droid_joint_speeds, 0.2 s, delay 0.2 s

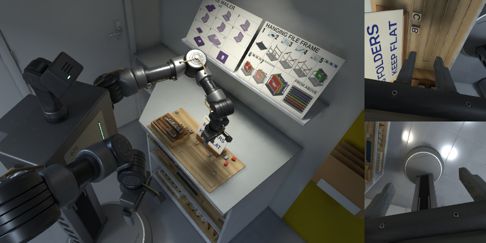R joints 143 16 -115 129 -50 34 -156, 371 -110 434, 0 0 -100, 0 -100 0, 110. L joints 99 47 -122 95 -73 6 102, 481 421 165, -15 9 -99, -57 -82 1, 31. Torso joints 816. Camera 597 -426 1223, -20 65 -73, 94 33 3

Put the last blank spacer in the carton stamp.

[-0.01, 0.00, -0.01, -0.01, 0.00, 0.00, -0.01, 0.00, -0.39, -0.66, -0.27, -1.65, 0.11, 0.59, -0.85, 0.72, 0.000]
